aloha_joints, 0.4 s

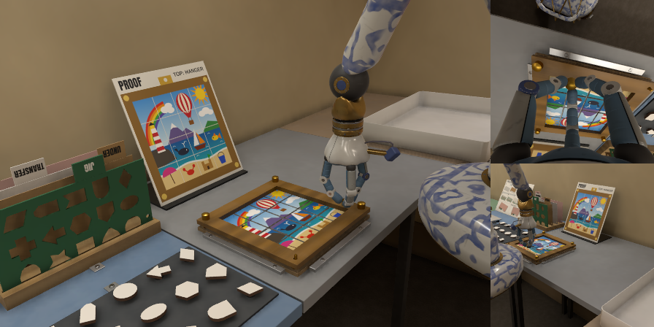R joints -48 25 -20 133 18 25 -66, 346 163 898, 0 -1 -100, 19 98 -1, 13, tips 0 -17 145, 12 7 144, -11 7 144. Torso joints 577. Base. Camera -144 845 1321, 71 -60 -37, -66 -75 -6
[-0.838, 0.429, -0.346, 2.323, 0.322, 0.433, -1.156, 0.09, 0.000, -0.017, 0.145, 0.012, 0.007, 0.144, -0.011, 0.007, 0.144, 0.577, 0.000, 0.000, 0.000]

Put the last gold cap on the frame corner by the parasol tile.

[-1.089, 0.540, -0.341, 2.106, 0.333, 0.547, -0.878, 0.00, 0.000, -0.011, 0.143, 0.004, 0.002, 0.140, -0.004, 0.002, 0.140, 0.577, 0.000, 0.000, 0.000]
